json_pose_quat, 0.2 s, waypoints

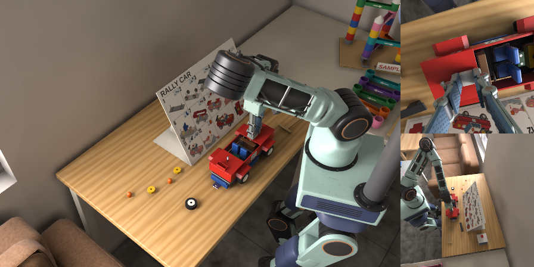R 270 -163 107, 0 -1 -100, 40 92 -1, 23. Base. Camera 192 845 1138, 18 -66 -73, -96 -28 1
{"arm": {"position": [0.270, -0.163, 0.107], "rotation": [0.003, 0.202, 0.979, -0.005], "gripper": 0.023}, "base": [0.000, 0.000, 0.000]}

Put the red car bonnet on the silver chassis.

{"arm": {"position": [0.270, -0.163, 0.108], "rotation": [0.000, 0.202, 0.979, -0.002], "gripper": 0.032}}
